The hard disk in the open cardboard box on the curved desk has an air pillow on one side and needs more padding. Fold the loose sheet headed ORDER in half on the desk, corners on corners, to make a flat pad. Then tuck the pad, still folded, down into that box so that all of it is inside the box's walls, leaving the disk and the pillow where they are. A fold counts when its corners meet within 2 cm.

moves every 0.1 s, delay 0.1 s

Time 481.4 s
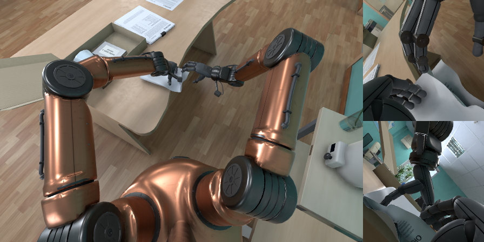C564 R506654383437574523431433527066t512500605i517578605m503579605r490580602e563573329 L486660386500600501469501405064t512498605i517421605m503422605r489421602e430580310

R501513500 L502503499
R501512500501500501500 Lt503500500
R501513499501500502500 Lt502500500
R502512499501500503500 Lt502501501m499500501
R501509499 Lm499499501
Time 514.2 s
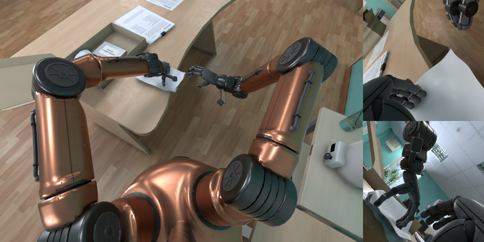C564 R510654377430564532442424527066t512500605i517579605m503579605r490580602e573577326 L478660385500600502479502402066t513500604i517421605m503421605r489421602e427577309

L494503501500501500500
L489503502500502500500
L485503503500502500500m500500501
L485503503500502501500t498499501
L485503503501502501500
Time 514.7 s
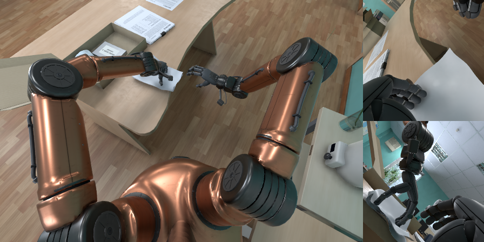C564 R510654377430564532442423527066t512500605i517579605m503579605r490580602e573577326 L473660386501600501477501403066t515500605i517421605m503421605r489421602e425577308

L486502503501502500500t497499500
L490498502500502500500t496499500
L495492501
L498485500
L498480499501501500500t500501500
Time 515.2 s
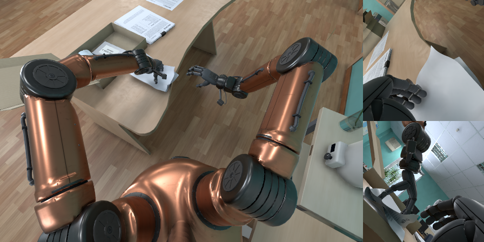C564 R510655377430564532442424527066t512500605i517579605m503579605r490580602e573578326 L469658387500600501474501403065t512499605i517421605m503421606r489421602e423576307

L496476498502503500500
L492472497502505499500
L485473495503508499500
L478476492504511498500
L472480490504512498500
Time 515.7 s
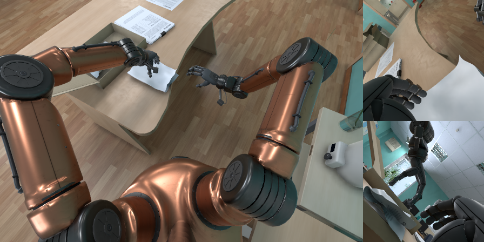C564 R510654377430564532442423527066t512500605i517579605m503579605r490580602e572577326 L464644386502600506465506407066t512500605i517421605m503421606r489421602e417568302

L469484489504513498500
L471488490503512498500
L476490491503510499500
L487494495502506499500
L496498498
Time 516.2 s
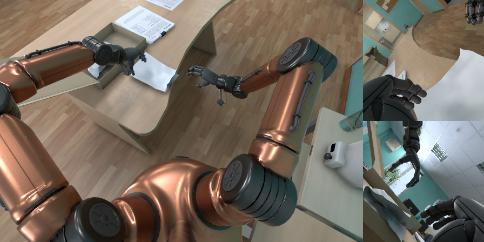C564 R510654377430564532442424527066t512500605i517579605m503579605r490580602e573578326 L450637381507599512447514416066t512500605i517421605m503421606r489421602e399571291

hold
hold
R499499498500500499500 L511504502499499501500t501498500i500504500m500504500r500504500e508499507
R499499496500499499500 L521509504498498502500e516499514
R500500495499498499500 L527511505497497502500e522496517
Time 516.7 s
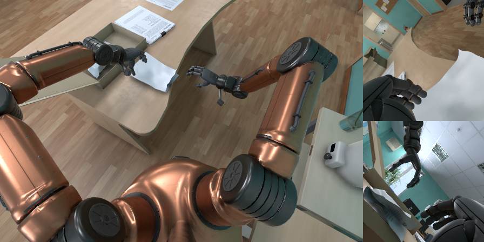C564 R510654377431565532441424527066t512500605i517579605m503579605r490580602e573577326 L453638381507599511447513416063t512499605i517423605m503423606r489423602e399572291

R499500494499498499500 L529512505497497502500t500498499
R498499494500498498500 L529512505497497502500t500502500i500501500
R499499495 L528513505497497502500t500494500i500505500m500503499
R499499495499499499500 L527513504497497501500t500500499i500501500m500500499
R499500495499498499500 L524514503498497501500t500492500i500503500m500502500
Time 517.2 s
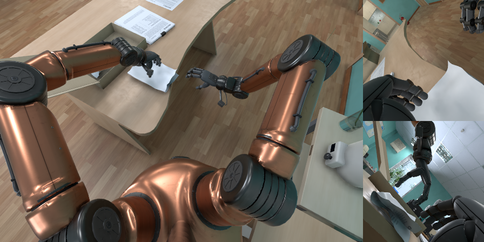C564 R510655374432567529438426526066t512500605i517579605m503579605r490580602e572575326 L467645384502600505452505413056t513496605i517428605m503426605r489425602e412571300

R498499494499498498500 L518514501498498501500t500501500i500497500m500499500
R499499495 L512515499
R499499495500499499500 L506515499499500501500
R499500495500498499500 L504514499e503508503
L503512499e502508503
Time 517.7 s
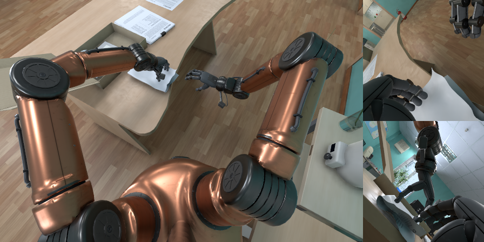C564 R509654371432569526436427525066t512500605i517579605m503579605r490580602e572573325 L475653384501600502453502411057t513495605i517425605m503426605r489425602e421574305

L502510499e502507503
L501509499
L500509499499500500500
L500508499
L500507500
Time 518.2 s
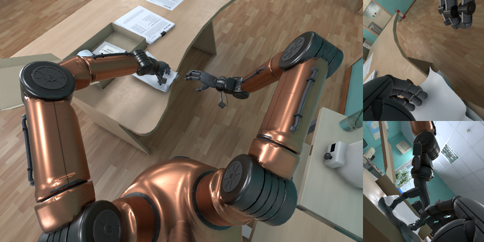C564 R509654371432569526435428525066t512500605i517579605m503579605r490580602e572573325 L476659384501600501454501411057t513495605i517425605m503426605r489425602e422577307

L501504500
L501503500500500501500
L505503501500498501500
L509502502500496500500
L511502503500496500500t502499500
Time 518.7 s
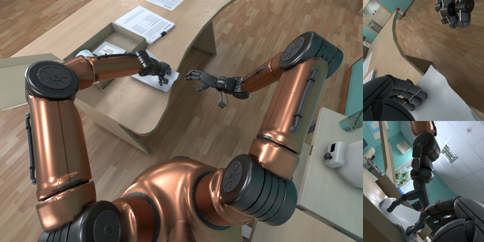C564 R509654371432569526435428525066t512500605i517579605m503579605r490580602e572573325 L477660384500600501455500411059t511497605i517425605m503426605r489425602e423578308

L512502504500495500500i501500500
L512502504501495500500t502498500
L512502504501496499500
L512502504500495499500t503497500
L512502504500495500500
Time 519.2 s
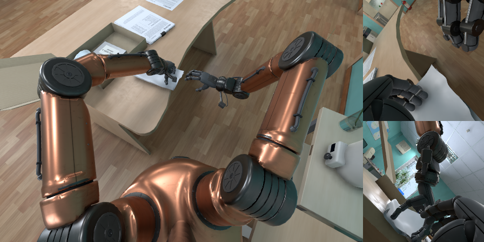C564 R509654371432569526435428525066t512500605i517579605m503579605r490580602e572573326 L483660386500600501463501407059t511497604i518426605m503426605r489425602e430577310

L512502503500495500500t503497500
L511502503500496500500
L507502502
L503502501501499500500i499500500m500499501
L500502500
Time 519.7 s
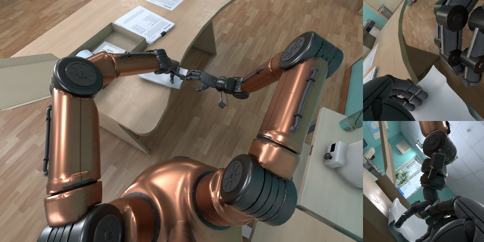C564 R509654371432569526435428525066t512500605i517579605m503579605r490580602e572573325 L488660388500600501469500405058t513496604i518425605m503426605r489425602e436578311

hold
Lt501497501
hold
hold
hold
hold
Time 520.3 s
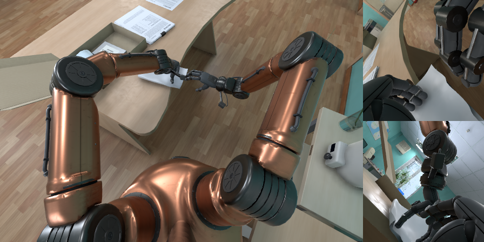C564 R509654371432569526435428525066t512500605i517579605m503579605r490580602e572573326 L488660388500600501469501405058t513496605i517425605m503425606r489425602e436578311

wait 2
R496504505 Lm501500499
R491508512
R488510515
R488511515 Lt500498500m499500500
R491512513
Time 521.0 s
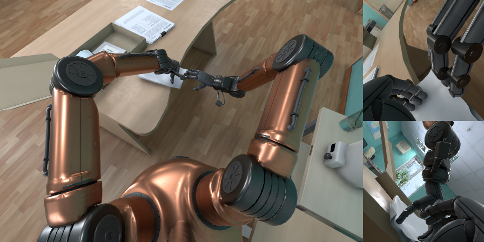C564 R506657375432569526435428525066t512500605i517579605m503579605r490580602e569577328 L488660388500600501469501405058t513496605i517425605m504425605r489425602e436578311

R493512510500500501500
R495512506501500502500
R497511503
R499511502501501502500
R500510502501500502500
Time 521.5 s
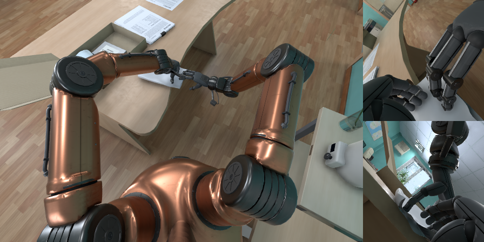C564 R502664379431568526437426524066t512500605i517579605m503579605r490580602e566586331 L488660388500600501469501405058t513496605i517425605m503426605r489425602e436578311

R500509501501500502500
R500508500501500502500
R500508500501500503500
R500508500501500503500
R500506500501500503500
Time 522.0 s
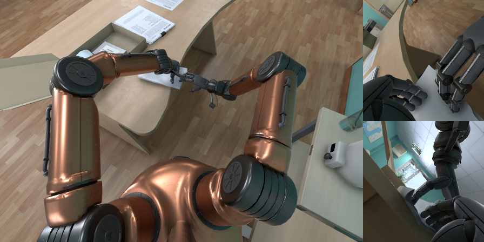C564 R502668380429564527440424523066t512500605i517579605m503579605r490580602e566593331 L488660388500600501469501405058t513496605i517425605m503425605r489425602e436578311

R499506500501500503500
R498506501501500503500 Lm501500501
R498506501i500498500
R498505501501501502500i500498501
R497505501501501502500m500498500 Lt500498500
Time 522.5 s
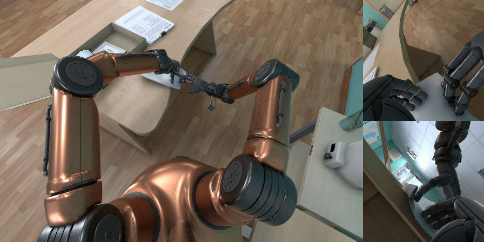C564 R501672380425559528445419521068t512500605i517580605m503580605r490580602e566599331 L488660388500600501469501405058t513496605i517425605m503426605r489425602e436578311

R497506501500500502500i500497501
R496505502500500502500
Ri500495501m500498501 Lm500499500
R497503501
Ri500493501
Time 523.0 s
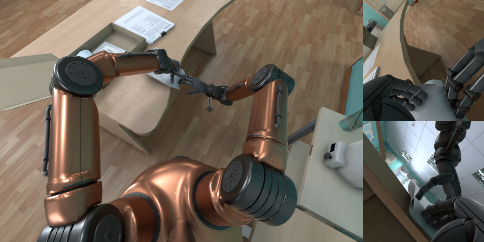C564 R500673381422555530449417520068t512500605i518582605m503579605r490580602e565603331 L488659388500600501469501405058t513496604i517425605m504426606r489425602e436578311

R498502501m500499500 Lt500499500
Ri500492501
Ri500492500 Lm500499500
Ri500492500
Ri500493500m500500499
hold
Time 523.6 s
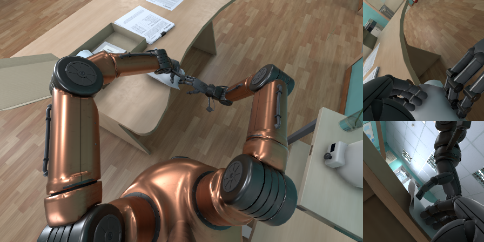C564 R500673381422555530449417520065t512500605i518577605m503578606r490580602e565603331 L488660388500600501469501405058t513496604i517425605m503426605r489425602e436578311

hold
Ri500499500m500501500
Ri500500501
hold
Ri501500501
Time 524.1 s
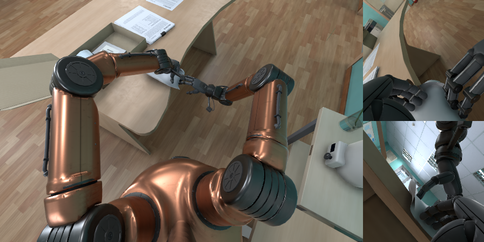C564 R500673381422556530448417520064t512500605i517575605m503578605r490580602e565603331 L488660388500600501469501405058t513496604i517425605m503426605r489425602e436578311

Ri501501500 L499504500500500500500
Lt500500501
Ri500501500 Lm500498500
Ri500501500 L500503500
Ri500501500
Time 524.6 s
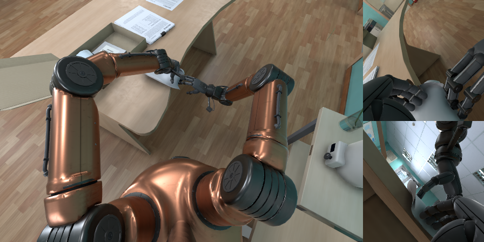C564 R500674381422556530448417520065t512500605i518577606m503579605r490580602e565603331 L488660388500600501469501405058t513496605i517425605m503425605r489425602e436578311

Lt500498500i500502500m500501500r500506500
Ri500502499 Lt501491500i500506500m500504500
Lt501483499i500510500m500506500
Lt502480498i500510499m500506499r500502500
Lt502485499i500506500m500505500r500504500
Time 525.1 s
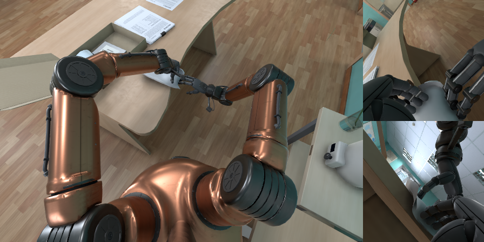C564 R500674381422556529448417520066t512500605i518578605m503579605r490580602e565603331 L488660388500600501469501405054t512495605i517429605m503427605r489430602e436578311

Li500504500m500507500r500508500
Lt501494499r500508500
Lt501496499m500505500r500507500
Lm500504500r500505500
Ri501501501 Lt501497500
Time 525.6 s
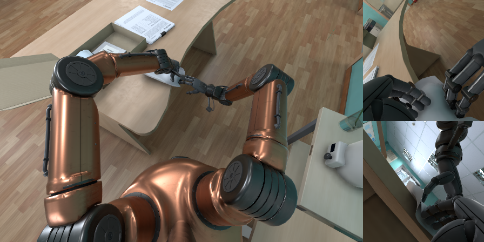C564 R500674381422556530448417521066t512500605i517579605m503579605r490580602e565603331 L488660388500600501469501405037t512486604i517438605m503435605r489439602e436578311

Lm500502500
Lt501497500r500501500
Ri501500500 Lr500501500
hold
R500500500 Lt501498500
R503499499
R507497497 Li501499500
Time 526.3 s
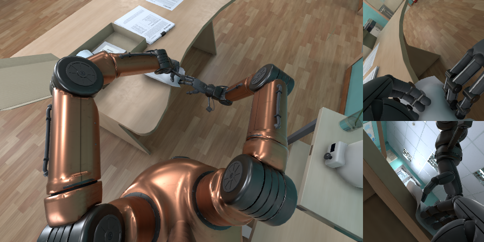C564 R500674381422556529448417521066t512500605i517579606m503579605r490580602e565603331 L488660388500600501469501405037t511487604i517439605m503437605r489442602e436578311

R508494496500500499500
R508491495
R507488495500499498500
R507485495499500498500i501499499
R508482495499501498500
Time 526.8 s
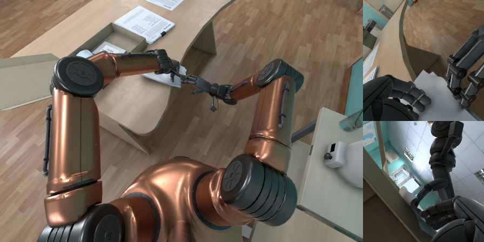C564 R504669378424558529446418521066t512500605i518579606m503579605r490580602e568598330 L488660388500600501469501405037t511487604i518438605m503437605r489442602e436578311

R512481494499502498500
R516480494499504498500i499500500
R517480494499505498500i499500501
R516480494499505499500
R514484494500505499500
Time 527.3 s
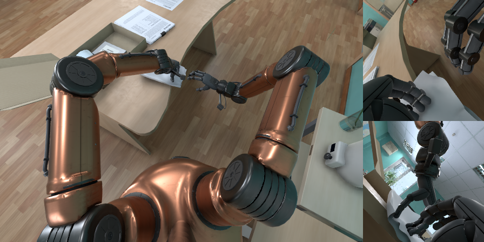C564 R512658375428561533445421526066t512500605i518579605m503579605r490580602e573584327 L488660388500600501469501405037t511487604i518438605m503437605r489442602e436578311

R508491497
hold
hold
hold
hold
L499497500
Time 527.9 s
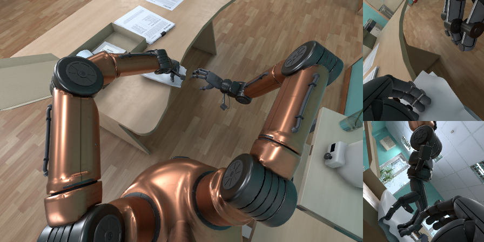C564 R515655374430561536445421528066t512500605i518579606m503579605r490580602e576578325 L488660388500600501469501405037t511487604i518438605m503438605r489442602e436578311

L499492500t501500500i500498500m500498500r500497500
L499486500t501506500i500492500m500492500r500489501
L498483499t500510500i500488500m500488500r500487501
L494481498501501500500t500510500i500489500m500489500r500487500
L488478498501502499500t500506500m500494500r500491499e484489493
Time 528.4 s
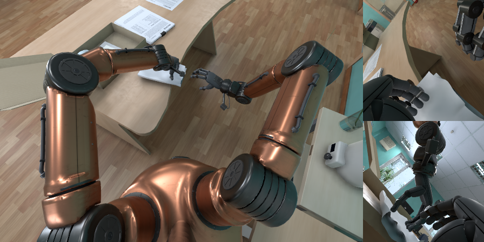C564 R515655374430561536445421528066t512500605i518579606m503579605r490580602e576579324 L488655388500600501469501405048t512491604i518431605m503431605r489433603e435574310

L483477497502502499500e479488491
L480478496502503499500
L477479494502505499500
L473483493503506499500
L469486492503507499500
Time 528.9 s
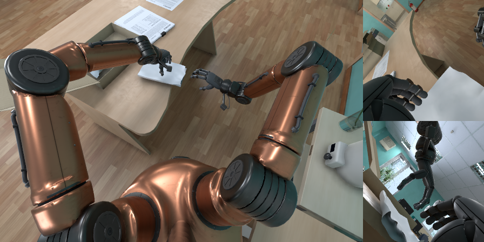C564 R515655374430561536445421528066t512500605i518579606m503579605r490580602e576579324 L477643386502600505463506407060t512497604i518424605m503425605r489424602e424568305

L467489490503508499500
L466491489503508498500
L467492490503508498500
L469492491502507499500
L474493492502507499500
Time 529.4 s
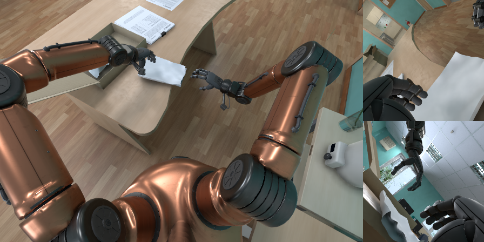C564 R515655374430561536445421528066t512500605i518579606m503579605r490580602e576579324 L459637381506599511450512414060t512497604i518424605m503425605r489424602e407566295

L485496495
hold
hold
hold
hold
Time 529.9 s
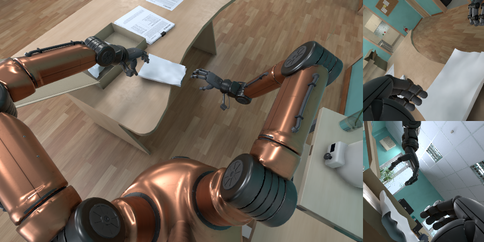C564 R515655374430561536445421528066t512500605i518579606m503579605r490580602e576579324 L454636379507599512446514417060t512497604i518424605m503425605r489424602e400569290

R497500504507501499500t500510500i500489500m500488501r500487500
R494499508514503497500
R492499510518504497500t500509500i500490500m500488500r500487500
R492499511519503497500t500508499i500489499m500488499r500488500e501514502
R493500511518503497500t500509500i500489500m500494500r500495500
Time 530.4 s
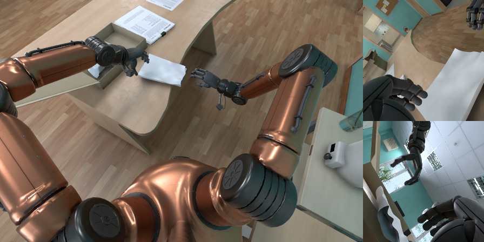C564 R512655378433555551443419513044t513510605i517567606m504566606r490565602e576581325 L454636379507599512446514417060t512497604i518424605m503425605r489424602e400569290

R493500511518504497500t500510500i500494500m500495500r500495500
R492500511518504497500t500499500i500499500m500499500
R492500511518503497500t501510498i500493499m500494499
R492499511518503498500t500503500i500499500m500498500r500499500
R492500511518503498500t501512498i500494499m500497499
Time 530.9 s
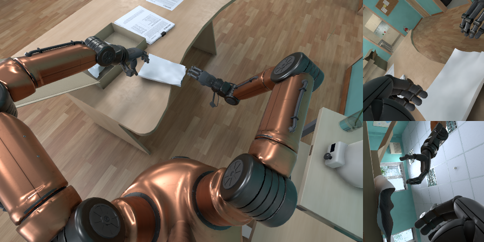C564 R509655384439539569439421491028t513518605i517558605m504559605r490559602e575589327 L454636379507599512446514417060t512497604i518424605m503425605r489424602e400569290

R491500511518503497500t500499500i500502500m500501500
R491501512516503497500
R492501512511503498500t499496501
R493501510506502499500
R493501509
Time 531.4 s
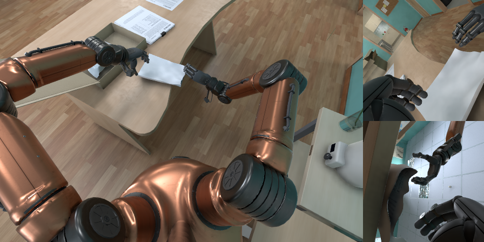C564 R504655392445519581435430472023t513521604i518557605m504557605r490558602e570598329 L454636379507599512446514417060t512497604i518424605m503425605r489424602e400569290

R494501509501500500500
R495501508
R494502507
R494501508
R495501508
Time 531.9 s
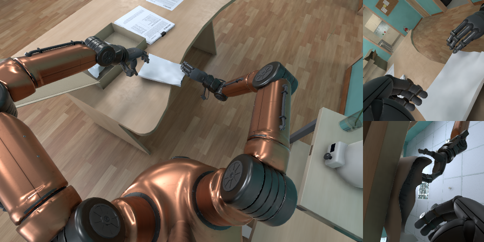C564 R500656397445518581434430471024t513521605i518557605m504557605r490558602e566601331 L454636379507599512446514417060t512497604i518424605m503425605r489424602e400569290

hold
R499500501
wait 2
Rt500506500i500496500m500496500r500496500
R501501499
R501503499t500506500i500496500m500496500r500495500
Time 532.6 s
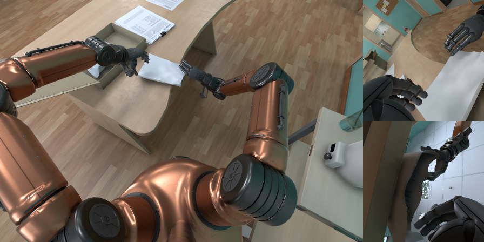C564 R499656398445518582434430471019t513524605i517556605m504556605r490557602e565602331 L454636379507599512446514417060t512497604i518424605m503425605r489424602e400569290

R501503499t500505500i500496500m500496500r500495500
R500503499t500505500i500496500m500496500r500496500
R500503498t500505500i500495500m500495500r500495500
R501502498t500505500i500495500m500495500r500495500
R501502499t500505500i500495500m500495500r500495500
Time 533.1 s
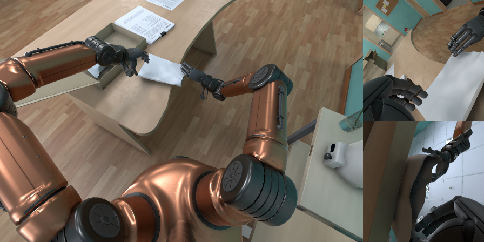C564 R500658398445518582434430471005t513532605i517549605m504549605r490549602e565604331 L454636379507599512446514417060t512497604i518424605m503425605r489424602e400569290

Rt500505500i500495500m500495500r500495500
Rt500506500i500495500m500495500r500495500
Rt500506499i500494499m500495500r500495500
Ri500493498m500495500r500495500
Rt500507498i500496499m500499499r500496500
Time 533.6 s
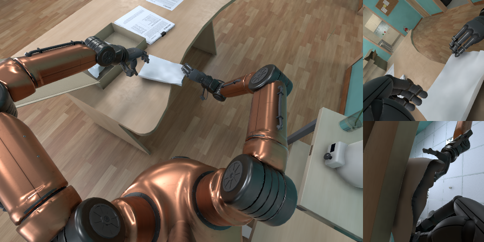C564 R500658398445518582434430471000t513535606i518544606m503543606r490542602e565604331 L454636379507599512446514417060t512497604i518424605m503425605r489424602e400569290

Rt502523492i499488496m500495497r500497500
Rt505537481i497480490m501491494
Rt507545471i496474486m501487492
R500499499m501486492
hold
